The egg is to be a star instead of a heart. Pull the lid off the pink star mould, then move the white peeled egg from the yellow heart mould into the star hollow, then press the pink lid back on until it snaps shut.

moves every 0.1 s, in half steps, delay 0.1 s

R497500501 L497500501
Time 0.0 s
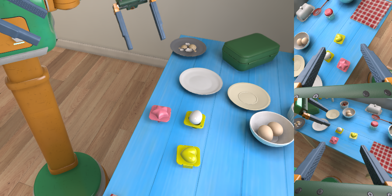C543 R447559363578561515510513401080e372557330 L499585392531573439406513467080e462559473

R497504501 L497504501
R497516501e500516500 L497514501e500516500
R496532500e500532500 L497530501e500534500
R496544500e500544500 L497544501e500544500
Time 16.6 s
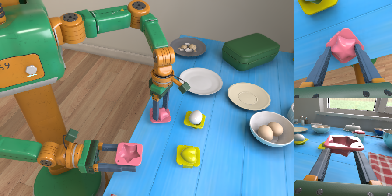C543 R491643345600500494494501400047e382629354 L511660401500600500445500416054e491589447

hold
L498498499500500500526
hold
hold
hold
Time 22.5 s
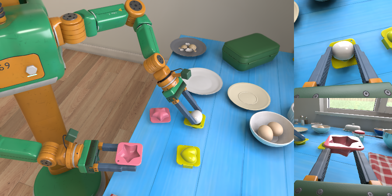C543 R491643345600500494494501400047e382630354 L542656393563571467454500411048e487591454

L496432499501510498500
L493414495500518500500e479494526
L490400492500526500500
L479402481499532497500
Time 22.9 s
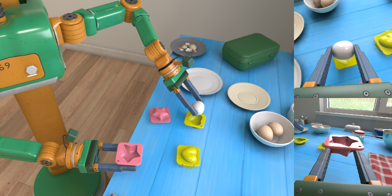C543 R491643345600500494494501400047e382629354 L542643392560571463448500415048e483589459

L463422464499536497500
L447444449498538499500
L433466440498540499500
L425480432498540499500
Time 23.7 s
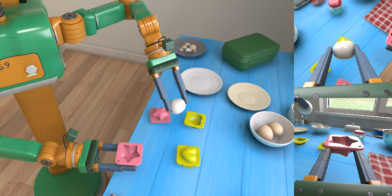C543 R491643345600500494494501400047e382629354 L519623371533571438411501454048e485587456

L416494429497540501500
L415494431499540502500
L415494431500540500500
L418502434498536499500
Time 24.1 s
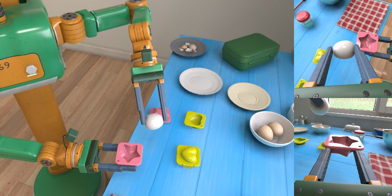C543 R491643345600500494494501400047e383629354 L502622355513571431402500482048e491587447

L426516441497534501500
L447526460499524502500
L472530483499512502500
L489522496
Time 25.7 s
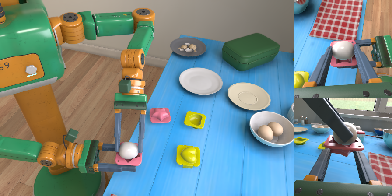C543 R491643345600500494494501400047e382629354 L487634342495571430400500506048e495590435

hold
hold
L497498501500500500524
hold
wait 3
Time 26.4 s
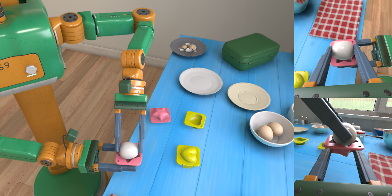C543 R491643345600500494494501400047e382629354 L487634342495571430400500506048e495590435

hold
hold
L497498501
L497492501
L498482506
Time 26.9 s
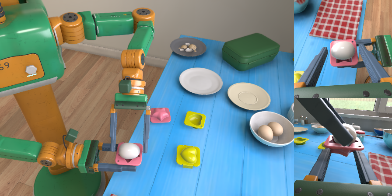C543 R491643345600500494494501400047e382629354 L487634342495571430400500506072e495590435

L499466513500500500508
L502448522502496501500
L508454535507490503500
L513480548515480506500
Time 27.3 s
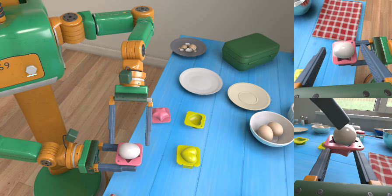C543 R491643345600500494494501400047e383629354 L488625346497572430400499504080e494588439

L520500553520474510500
L522508554522472511500
L519512555522472511500
L519512555522472509500
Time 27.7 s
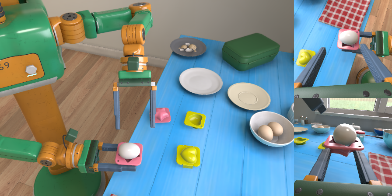C543 R491643345600500494494501400047e383629354 L492625356502580439401493488080e493587442

L521512556522472509500
L521512557522470511500
L521512557522470511500
L521512557522472511500
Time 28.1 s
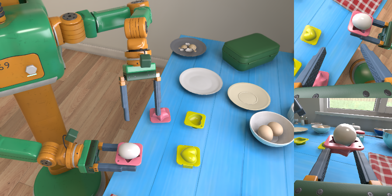C543 R491643345600500494494501400047e382629354 L496627368507588453407489466080e492587445

L519512557522472509500e501506503
L519510557522472509500
L519510557522470509500
L519510557522470509500
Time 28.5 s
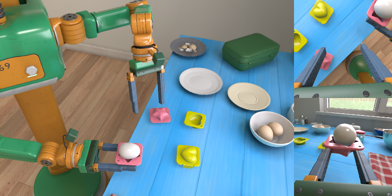C543 R491644345600500494494501400047e382630354 L501630380508595469417489446080e491587447

L519510557522472511500
L519512557522472511500
L517522556522472509500
L517536556522472509500
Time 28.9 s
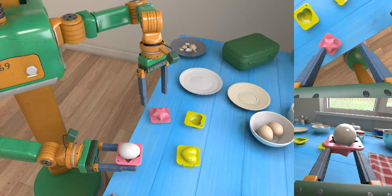C543 R491643345600500494494501400047e382630354 L505632392505599485431493428080e490587448

L513552548519476507500
L508566533513484505500
L504562519508492501500
L499544508503496499500
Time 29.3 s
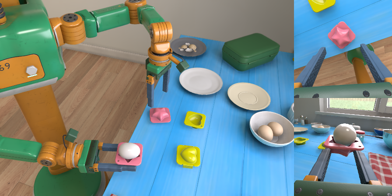C543 R491643345600500494494501400047e382630354 L509643401500600499444499417080e490587449

L497522501
L497508501
hold
hold
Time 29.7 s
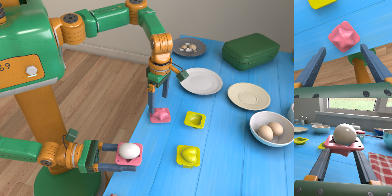C543 R491643345600500494494501400047e382630354 L509650402500600500446500416080e489587449

hold
L501510498500500500495
L504524495500500500489
L507536494
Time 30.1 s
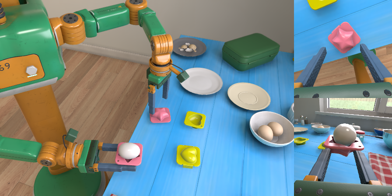C543 R491643345600500494494501400047e382630354 L509651402500600500446500416069e490587449

L507542494
L503536497
L503524499
L501510498
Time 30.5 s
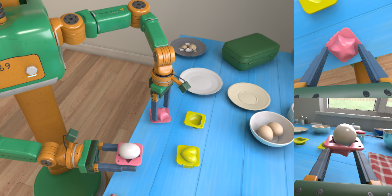C543 R491644345600500494494501400047e382630354 L511660401500600500445500416069e491588446

L498502499
hold
hold
L497502501500500500460
L497502501500500500460
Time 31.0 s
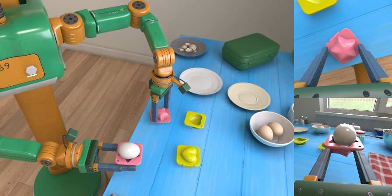C543 R491643345600500494494501400047e382630354 L511660401500600500445500416069e491589446

L497502501500500500460
L497502501500500500490
L498502499500500500490
L498500499500500500490
L498494499
L500484500
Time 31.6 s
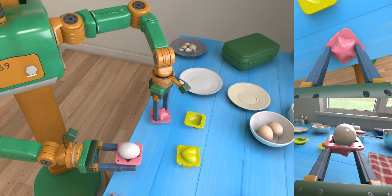C543 R491643345600500494494501400047e382630354 L511660401500600500446500416054e491589446

L503464499
L504444495
L502432484500502500500
L493426467500504500500
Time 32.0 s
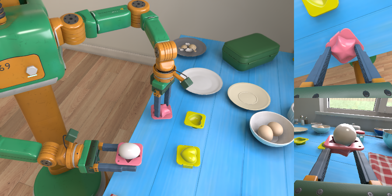C543 R491643345600500494494501400047e382630354 L512653400500600500446500416054e491588446

L484430449500506500500
L472436433500506500500
L467442425500506500500
L465442420500504500500
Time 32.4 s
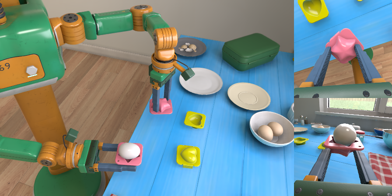C543 R491643345600500494494501400047e382630354 L510638390500600500442500418054e495589437

L465444420500504500500e506488412
L463446419498506499500e498470416
L459452418498506499500e491462419
L455462416498504499500e483460423
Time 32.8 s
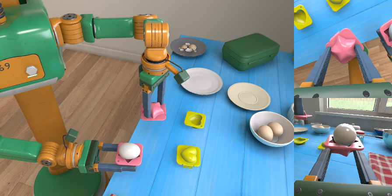C543 R491644345600500494494501400047e382630354 L503627372500600501439501420054e497586419

L449474416498504499500e475456426
L445486414e467460429
L449502422497502501500e466476438
L457518438497502501500e473498449
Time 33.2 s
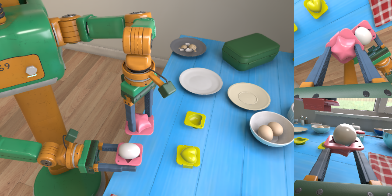C543 R491644345600500494494501400047e382630354 L493621354500600501437501422054e491577402

L470526461
L485526483
L494520498
hold
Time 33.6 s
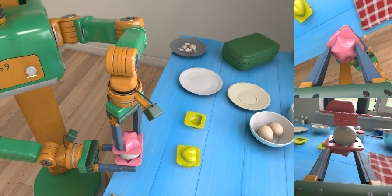C543 R491644344600500494494501400047e382630354 L487626345500600501436501423054e487577394

hold
hold
hold
L497508501
L499516502
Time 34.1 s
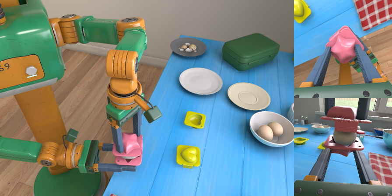C543 R491643345600500494494501400047e382630354 L487627345500600500436500423054e488578394

L499520502
L497520501
L497522501
L497520501
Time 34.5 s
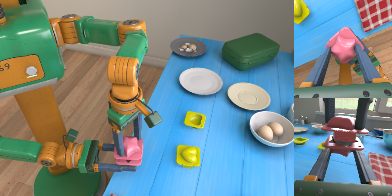C543 R491644345600500494494501400047e382630354 L487631345500600500436500423054e488580395

L497520501
L497522501
L497524501
L497524503
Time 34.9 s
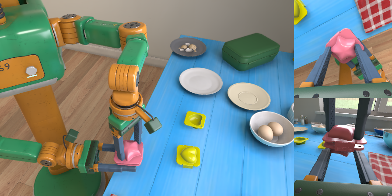C543 R491644345600500494494501400047e382630354 L487635345500600500437500423054e489582395

L495524502
L497530503
L497534501
L499540502
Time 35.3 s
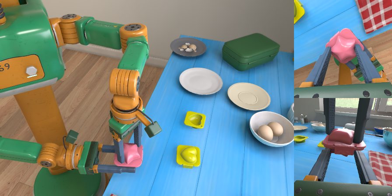C543 R491646344600501494494501400047e382630355 L487638344499600500436499423054e489583395

L499542504
L499544504
hold
R497496501500500500500 L497498501500500500500
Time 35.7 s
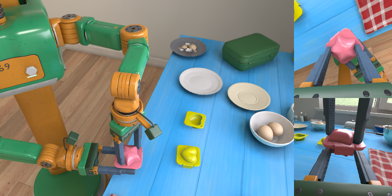C543 R491647344600502493493501400046e382630355 L487640344498600500436499423054e490584396

L497496501
hold
hold
hold
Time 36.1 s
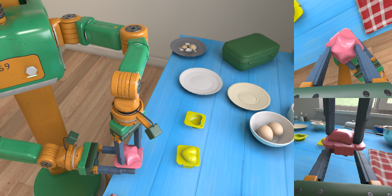C543 R491647344600502494494501400047e382630354 L487639344499600500436499423054e489584395

L497500503
L497496503
L497494501
L496492500
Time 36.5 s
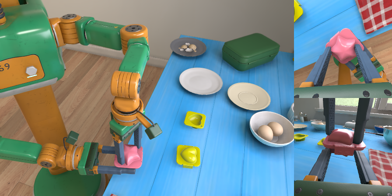C543 R491647344600502494494501400047e382630355 L487639344498600500436499423054e490584396

hold
hold
hold
R497506503500500500510
R497506503500500500506
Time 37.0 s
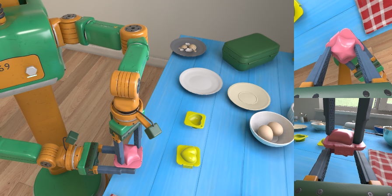C543 R491646344600502494494501400047e382630354 L487639344499600500436499423054e489584395

R498504506
hold
hold
hold
R496498500500500500512 L499490504
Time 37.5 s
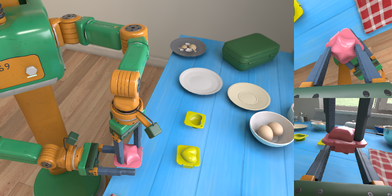C543 R491647344600502494494501400053e382630355 L486638344498600500436499423054e489583395

R495500502 L500480506
R489502502 L506478524
R480506503500500500503 L516482547
R462506504 L527492573
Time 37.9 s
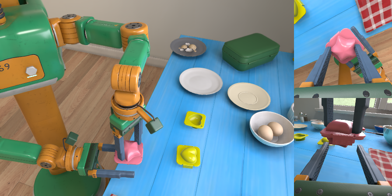C543 R490648344600502494494501400065e382630355 L487635346498600499436498423054e490582397

R442506505500500500507 L536502589
R424504507 L538506596503500499500
R415500508498500499504 L538506596
R420498507 L540508597
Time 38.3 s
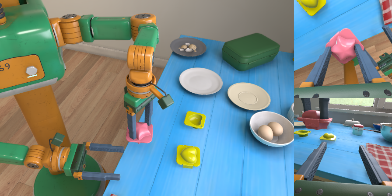C543 R479649345600502493493501400075e369635355 L495635364498600498436498423054e496584415

R433498506 L541508600503500497500
R455498504 L540508597
R471500504 L540512595
R486500503 L538528590
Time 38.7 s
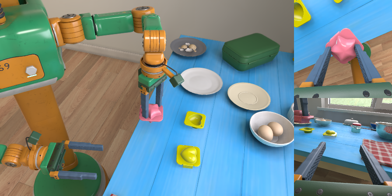C543 R465649346600502493493501400079e355636355 L504637384499600499436499423054e495587434

L533544581
L520564553
L508576524
R496500499 L502564507
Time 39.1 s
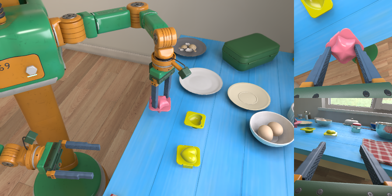C543 R463649347600502493493501400079e354636355 L511646400499600499437499423054e491590447

L497542501
L497526501
L497518501
hold
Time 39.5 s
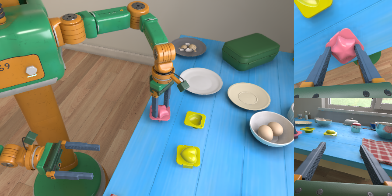C543 R463649346600502493493501400079e354636355 L511658401500600500436500423054e491590447

hold
hold
hold
hold
L499504502500500500510
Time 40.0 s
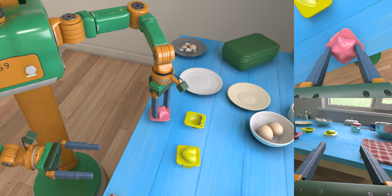C543 R463649346600502493493501400079e354636355 L511658401500600500436500423054e491590447

L499504502500500500508
L497502501
hold
L497500501
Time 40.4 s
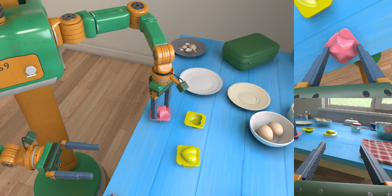C543 R463649346600502493493501400079e354636355 L511658401501600500436500423062e491590447

L497496501500500500507
L496486505
L491474507500500500518
L482458512
